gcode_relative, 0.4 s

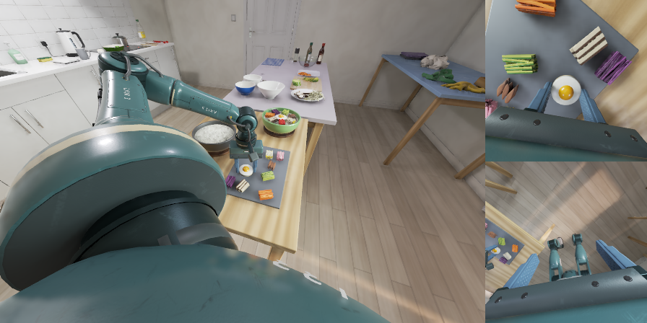R 410 -73 350, 0 0 -100, 0 -100 0, 110. L 347 407 21, 1 0 -100, -81 59 -1, 53. Base. Head 53 43. Camera 79 67 463, 44 59 -68, 80 -60 0

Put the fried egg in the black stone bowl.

T2 G91 G1 X0.2 Y-0.2 Z2.1 A0.0 B0.0 C0.0 S53.2
